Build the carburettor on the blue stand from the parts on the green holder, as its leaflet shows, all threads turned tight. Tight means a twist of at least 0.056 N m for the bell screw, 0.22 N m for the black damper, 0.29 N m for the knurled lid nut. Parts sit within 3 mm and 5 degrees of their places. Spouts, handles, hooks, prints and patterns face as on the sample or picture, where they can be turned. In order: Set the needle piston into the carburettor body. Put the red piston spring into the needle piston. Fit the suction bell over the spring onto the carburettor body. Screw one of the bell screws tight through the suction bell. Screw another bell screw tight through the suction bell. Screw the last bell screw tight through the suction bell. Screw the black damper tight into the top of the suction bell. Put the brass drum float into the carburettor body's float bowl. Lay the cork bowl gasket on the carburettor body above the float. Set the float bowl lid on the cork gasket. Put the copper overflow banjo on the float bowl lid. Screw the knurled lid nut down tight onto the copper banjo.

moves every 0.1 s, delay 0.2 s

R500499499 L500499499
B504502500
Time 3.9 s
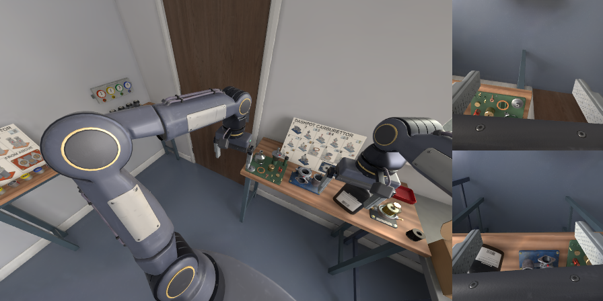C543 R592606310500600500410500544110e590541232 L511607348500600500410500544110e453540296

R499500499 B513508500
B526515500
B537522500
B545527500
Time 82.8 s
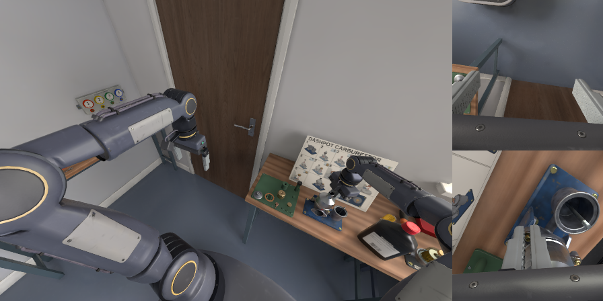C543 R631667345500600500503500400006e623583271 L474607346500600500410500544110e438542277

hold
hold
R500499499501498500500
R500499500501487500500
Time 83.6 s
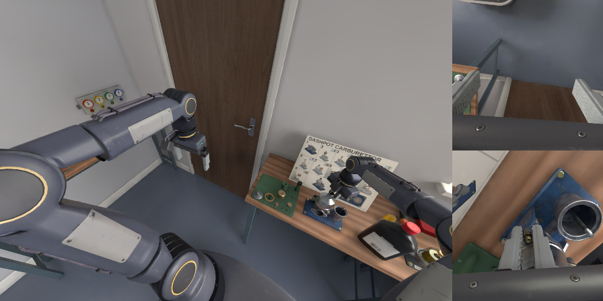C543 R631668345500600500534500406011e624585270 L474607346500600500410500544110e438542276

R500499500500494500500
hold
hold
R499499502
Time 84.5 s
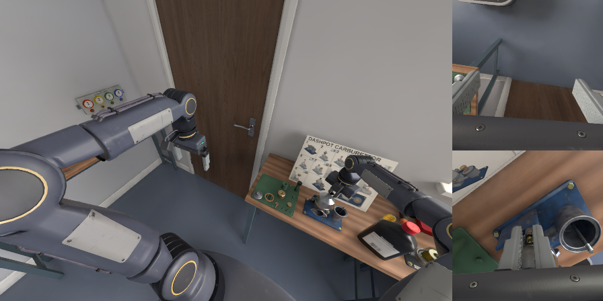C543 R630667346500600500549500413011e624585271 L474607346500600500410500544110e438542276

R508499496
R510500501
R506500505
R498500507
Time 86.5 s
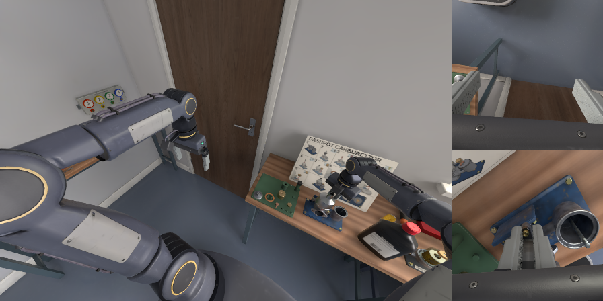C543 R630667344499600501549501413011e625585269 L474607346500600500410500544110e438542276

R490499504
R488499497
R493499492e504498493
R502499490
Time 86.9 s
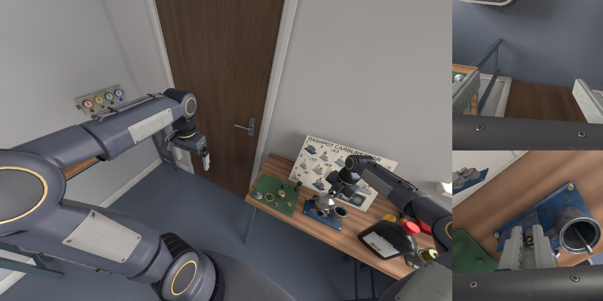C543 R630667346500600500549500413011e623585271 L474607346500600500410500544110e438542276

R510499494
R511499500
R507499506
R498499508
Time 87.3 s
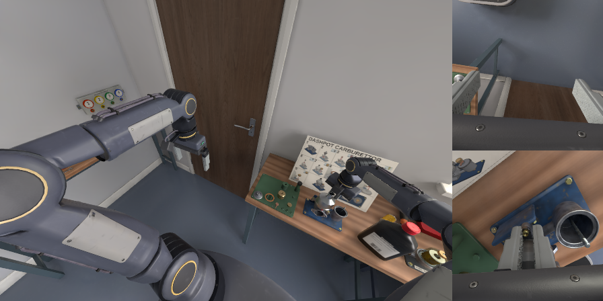C543 R630667344499600501549501413012e626586269 L474607346500600500410500544110e438542276

R490499504
R489499497
R493499492
R502499490
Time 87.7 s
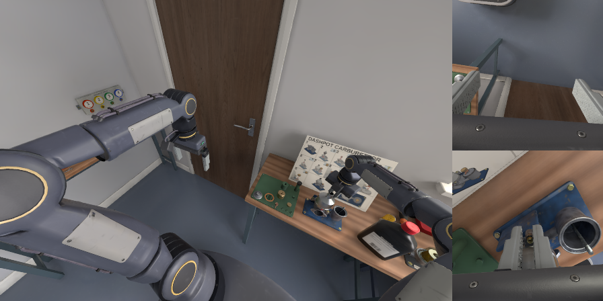C543 R630667346500600500549500413011e624586271 L474607346500600500410500544110e438542276

R509499494
R511500500
R506500506
R498500509
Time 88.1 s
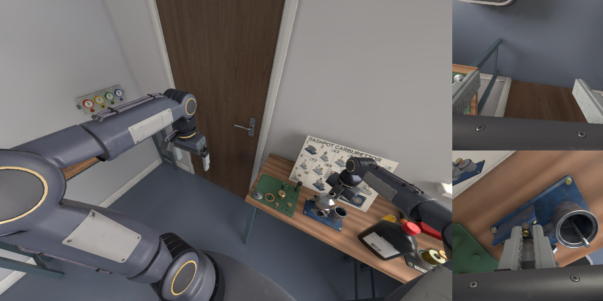C543 R630667344499600501549501413012e625586269 L474607346500600500410500544110e438542276

R490499504
R489499497
R494499492
R502499490
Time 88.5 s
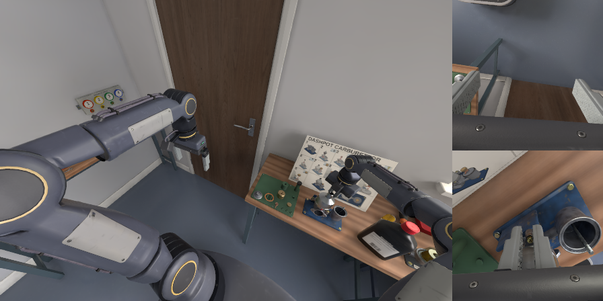C543 R630668346500600500549500413011e624586271 L474607346500600500410500544110e438542276

R509499494
R511500500
R506500505
R497500508
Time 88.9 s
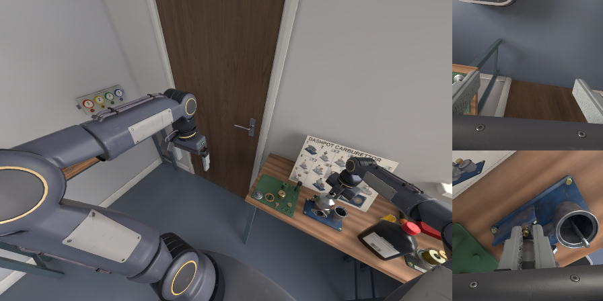C543 R630667344499600501549501413012e625585269 L474607346500600500410500544110e438542276

R490499504
R489499498
R494499492
R502499489
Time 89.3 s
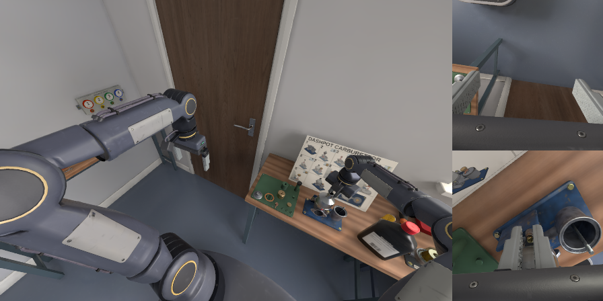C543 R630668346500600500549500413011e623585271 L474607346500600500410500544110e438542276

R509499494
R511499500
R506499506
R498499508
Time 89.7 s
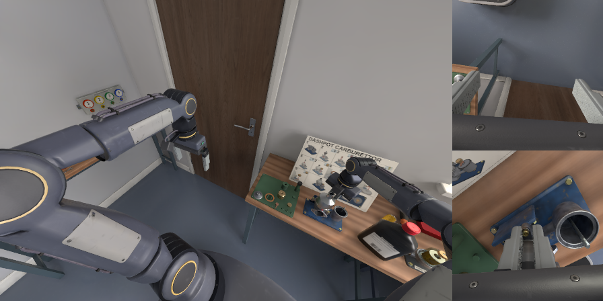C543 R630667344499600501549501413012e625585269 L474607346500600500410500544110e438542276

R490500504e498503505
R489499498e501500498
R493499492
R502499489
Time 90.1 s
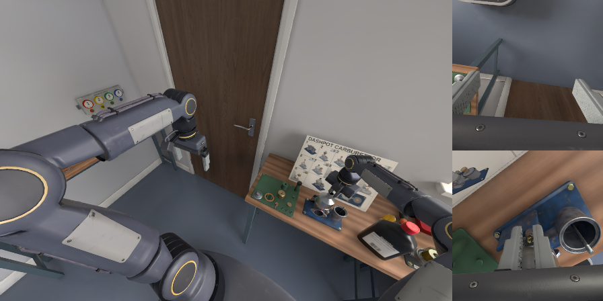C543 R630668346500600500549500413011e624586271 L474607346500600500410500544110e438542276

R510499494
R511499499500499500500
R507499502499493499500
R500500502499487499500
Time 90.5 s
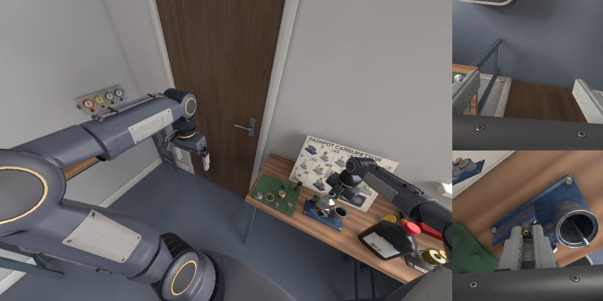C543 R630667344499600501550501413012e626586269 L474607346500600500410500544110e438542276

R497500501500490499500
hold
hold
hold
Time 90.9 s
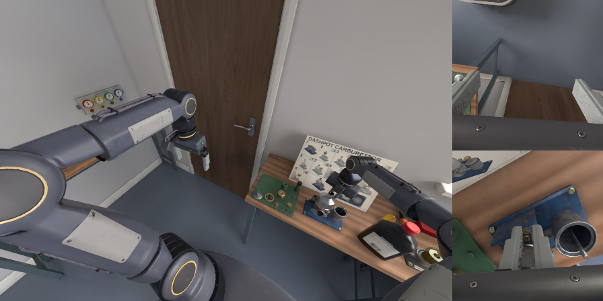C543 R630667345500600501560500420011e625586270 L474607346500600500410500544110e438542276

R500499499500500500495
hold
hold
hold
hold
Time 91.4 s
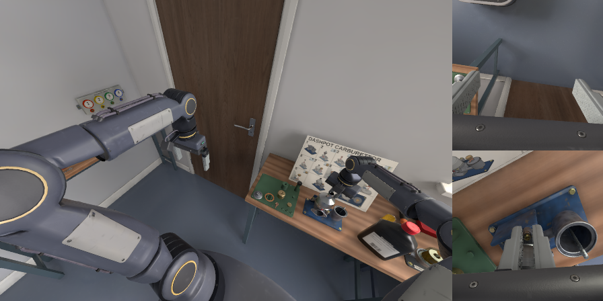C543 R630667346500600501561501420006e625586270 L474607346500600500410500544110e438542276

hold
R500499499500500500497
hold
R500499499500501500500
R500499498500508500504
R500499498500516500500
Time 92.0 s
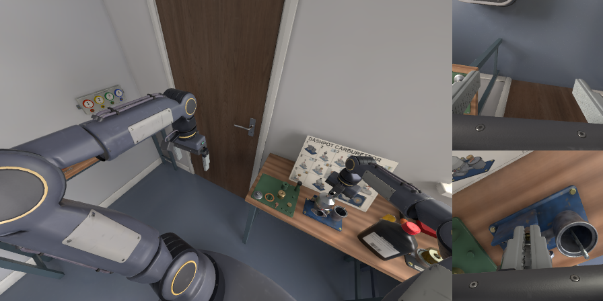C543 R630667346500600501560501420006e625587270 L474607346500600500410500544110e438542276

R500499498500519500500
R500499498500518500500
R500499498499511500500
R500499499499504500500
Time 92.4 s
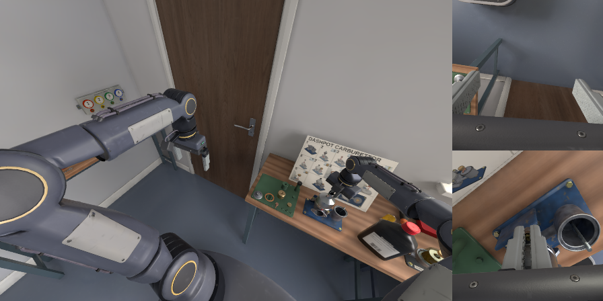C543 R630667345500600501541501409006e624585270 L474607346500600500410500544110e438542276

hold
hold
hold
hold
R500499499500500500510
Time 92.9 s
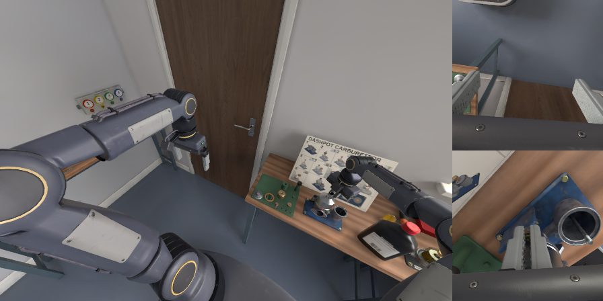C543 R631667345500600500535500406006e624585271 L474607346500600500410500544110e438542276

R500499499500500500506
hold
hold
hold
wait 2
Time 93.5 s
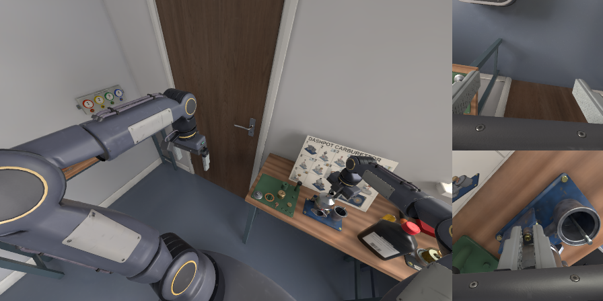C543 R631667345500600500535500406012e624585271 L474607346500600500410500544110e438542276

hold
R499487499501503499500
R498474501501505499524
R495466509500508500500
R492467518500511501500
R482482527500512500500
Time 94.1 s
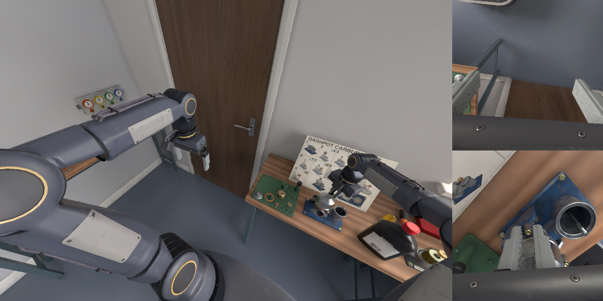C543 R630660346501600501530500405015e622581271 L474607346500600500410500544110e438542276

R472500531500512500500
R464507530500512500500
R460508525500512500500e481511526
R460512520500512500500e483511522
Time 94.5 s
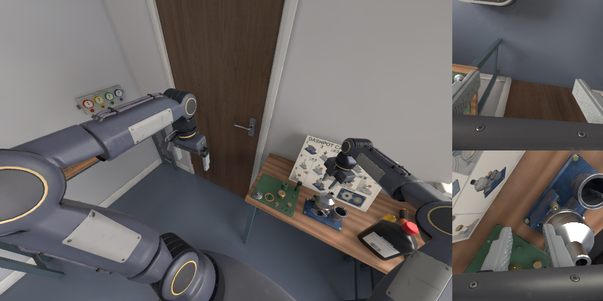C543 R621655358500600500512500401036e613584282 L474607346500600500410500544110e438542276

R463518517500511500500e484512520
R475521511500509500500
R487520505501507500500
R496512501
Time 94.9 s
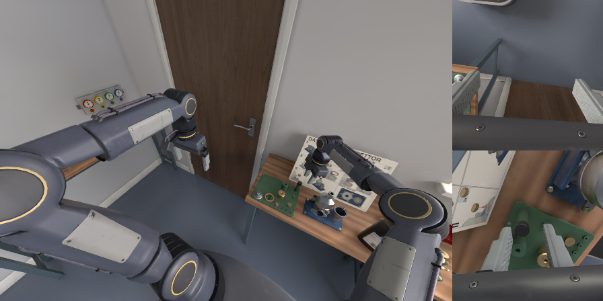C543 R605661367500600500495500400036e607589291 L474607346500600500410500544110e438542276

hold
R500499499500500500500
hold
R500500499
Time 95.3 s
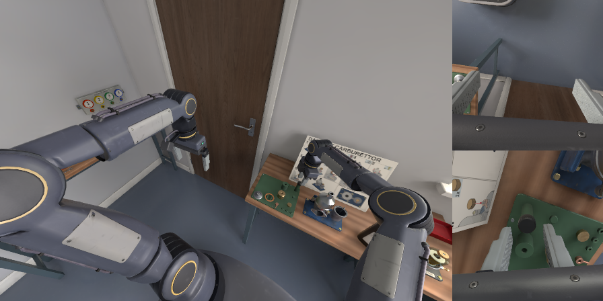C543 R603666368500600500490500400036e607590291 L474607346500600500410500544110e438542276

R501503499
R502507499
R501513499
R500516499
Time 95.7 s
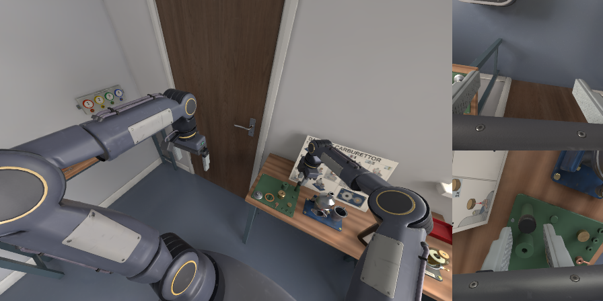C543 R603667368500600500490500400036e607591292 L474607346500600500410500544110e438542276

R500511499
hold
hold
R500499499500500500484
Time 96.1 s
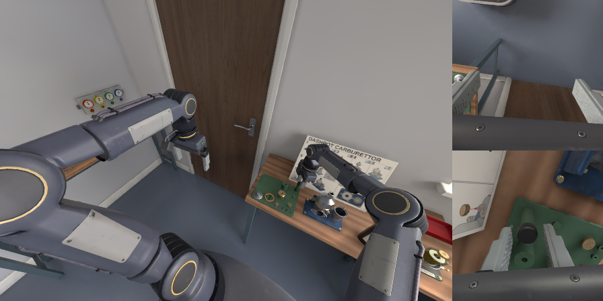C543 R603672368500600500490500400036e607593292 L474607346500600500410500544110e438542276

hold
hold
hold
hold
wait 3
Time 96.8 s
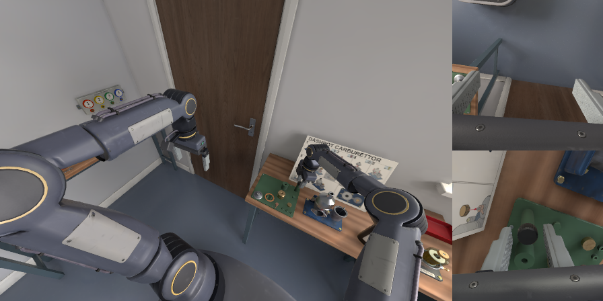C543 R603672368500600500490500400030e607593292 L474607346500600500410500544110e438542276

R500499499500500500496
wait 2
R500487499
R500473499
R500460499
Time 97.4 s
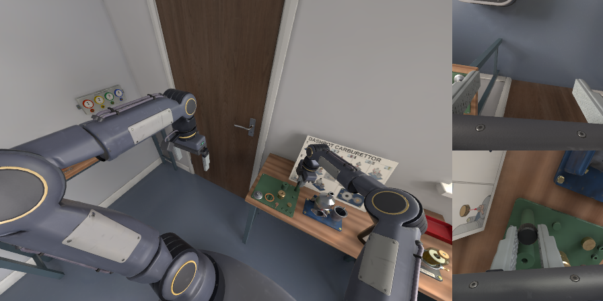C543 R603672368500600500490500400022e607592292 L474607346500600500410500544110e438542276

R499454498
R501452496
R503451493
R506454487
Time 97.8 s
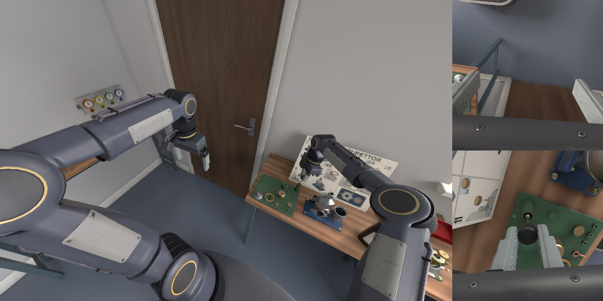C543 R603654368500600500490500400022e605584290 L474607346500600500410500544110e438542276

R511459480
R516467471e513480473
R520476463e518480466
R522484459e518481462
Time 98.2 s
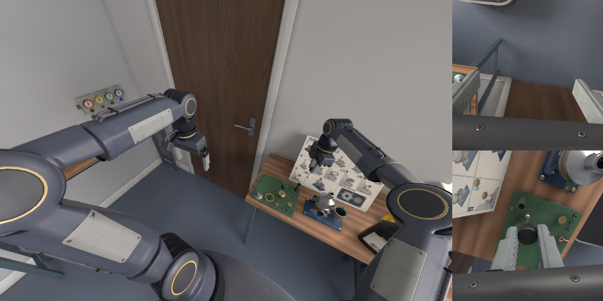C543 R607635362500600500490500400022e607574281 L474607346500600500410500544110e438542276

R521491459
R519498464
R515504472
R508506484
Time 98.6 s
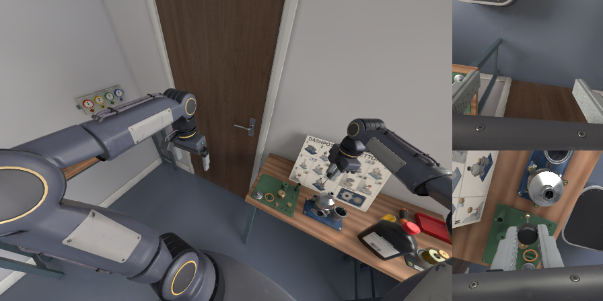C543 R616629345500600500490500400022e614566265 L474607346500600500410500544110e438542276

R502504494
R500501499
hold
hold
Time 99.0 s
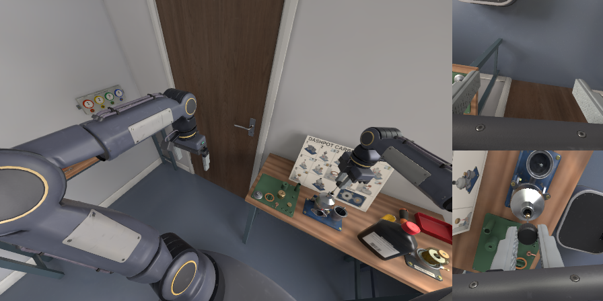C543 R619631339500600500490500400022e615565261 L474607346500600500410500544110e438542276

hold
R500500499
R500501499
R500503499
R500504499
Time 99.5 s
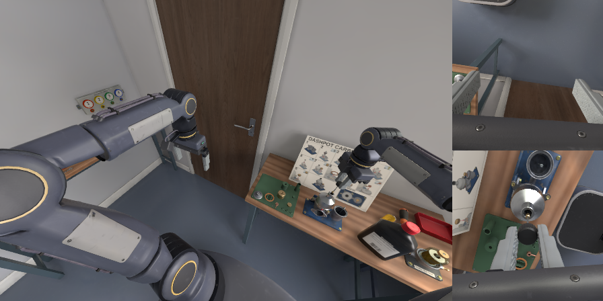C543 R619632339500600500490500400022e615565261 L474607346500600500410500544110e438542276

R500505499
R500505499
R499505499
R499505499
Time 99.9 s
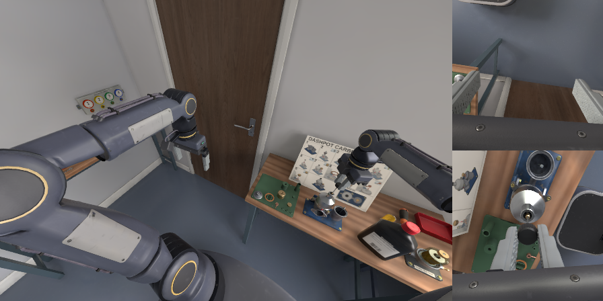C543 R619634339500600500490500400022e615566261 L474607346500600500410500544110e438542276

R500505499
R500505499
R499505499
R499505499
